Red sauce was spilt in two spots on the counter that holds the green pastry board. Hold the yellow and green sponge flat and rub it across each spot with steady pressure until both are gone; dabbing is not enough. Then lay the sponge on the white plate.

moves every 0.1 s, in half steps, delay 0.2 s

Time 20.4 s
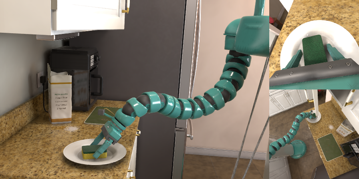C512 R462628541437575483474500596085e548590582

hold
hold
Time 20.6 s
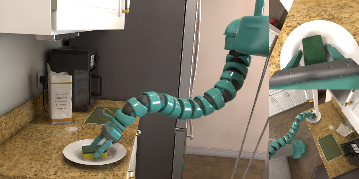C512 R462628541437575483474500596085e548590582

hold
R506490502
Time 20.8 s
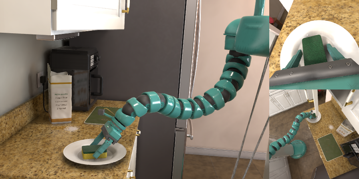C512 R462628541437575483474500596085e548590583

R512478503
R520460506
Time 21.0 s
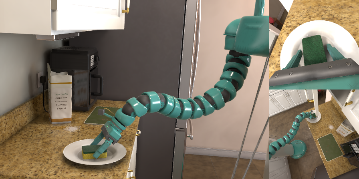C512 R462628541437576483474500596085e548590583

R527442505
R536432511
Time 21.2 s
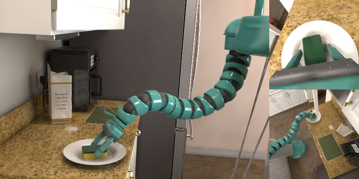C512 R465623542437575483473500596085e549590584

R539422510
R539428510
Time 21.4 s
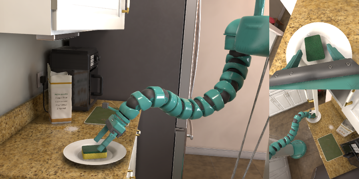C512 R467618543437575482473500596085e549589586

R536440511
R525456509
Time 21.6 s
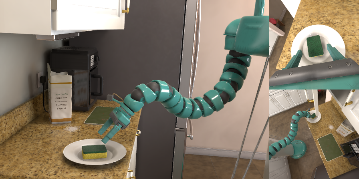C512 R472610544436575482473500596085e550587587

R516472505
R509486501
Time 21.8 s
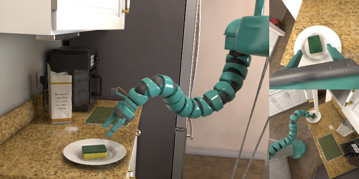C512 R475604545436575482473500596085e550585588

R504494500e498492503
Re497494505
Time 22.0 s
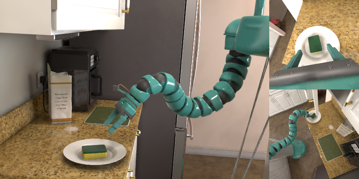C512 R475603545437575482473500596085e550584588

hold
hold
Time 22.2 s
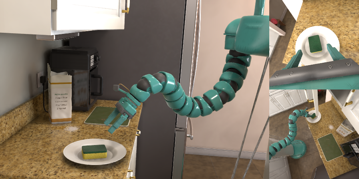C512 R475603545437575482473500596085e550583588

hold
hold
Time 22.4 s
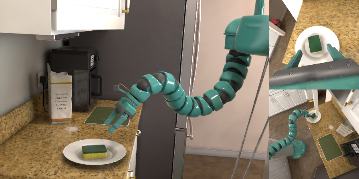C512 R475603545437575482473500596085e550583588

hold
hold
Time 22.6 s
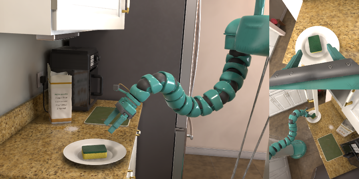C512 R475603545437575482473500596085e550583588

hold
hold
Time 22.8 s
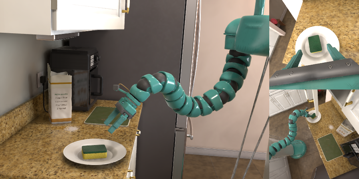C512 R475603545437575482473500596085e550583588

hold
hold
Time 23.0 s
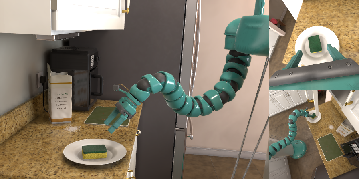C512 R475603545437575482473500596085e550583588

hold
hold
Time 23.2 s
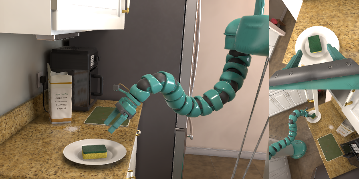C512 R475603545437575482473500596085e550583588

hold
hold
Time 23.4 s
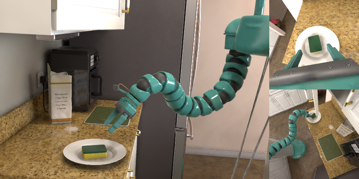C512 R475603545437575482473500596085e550583588

hold
hold
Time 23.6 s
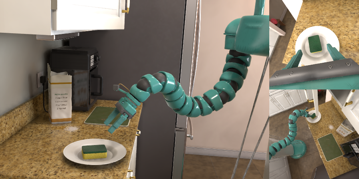C512 R475603545437575482473500596085e550583588

done
